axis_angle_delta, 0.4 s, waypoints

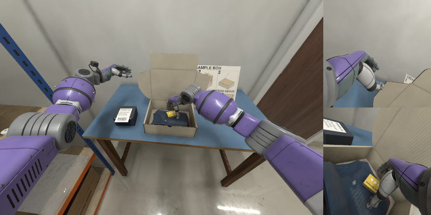R 643 -128 79, 3 0 -100, 94 34 3, 96, tips 15 -10 123, 21 103 125, 4 105 126, -12 104 122. L 784 116 276, 20 -92 -35, -98 -16 -14, 42, tips 15 -18 124, 21 -75 126, 4 -76 125, -12 -76 122. Base. Head -6 41. Camera 166 -9 532, 75 -8 -65, -10 -99 0

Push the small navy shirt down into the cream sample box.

right position: -1.4 0.5 0.0; rotation: -0.01 0.03 1.00 15.0; thumb: 0.0 -0.2 -0.1; index: 0.0 0.2 0.0; middle: 0.0 0.1 0.0; ring: -0.1 0.3 0.0
left position: 0.0 0.0 -0.1; gripper: 4.2; thumb: 0.0 0.0 0.0; index: 0.0 -0.1 0.0; middle: 0.0 0.0 0.0; ring: 0.0 0.0 0.0
head: 0.1 0.0
